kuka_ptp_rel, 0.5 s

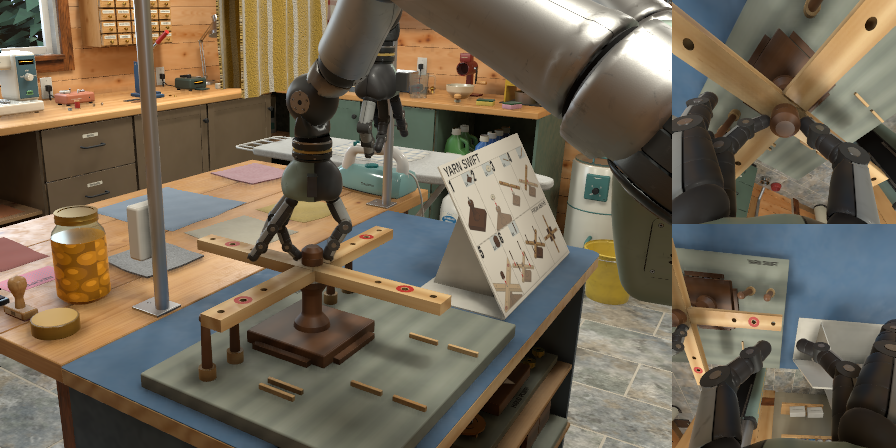R joints 141 38 -140 96 -72 35 -134, 548 -331 301, 1 0 -100, 0 -100 0, 28, tips 0 -24 145, 23 102 130, 0 22 146, -23 101 130. L joints 121 -15 -133 74 -45 42 -150, 559 -95 177, 0 0 -100, -90 -43 0, 31, tips 0 26 145, 23 -78 145, 0 -23 146, -23 -89 140. Torso joints 809. Base. Camera 126 819 548, 38 -87 -31, -92 -40 2

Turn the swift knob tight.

R: PTP_REL {A1 0.04, A2 0.10, A3 -0.03, A4 0.06, A5 0.00, A6 -0.04, A7 -0.03}
R: GRIP(28.3)
L: PTP_REL {A1 -7.05, A2 3.16, A3 11.48, A4 -4.63, A5 -17.06, A6 -7.22, A7 40.27}
L: GRIP(36.4)
L: SET_thumb({thumb_x 0.0, thumb_y 2.6, thumb_z 0.1})
L: SET_middle({middle_x 0.0, middle_y -2.3, middle_z 0.2})
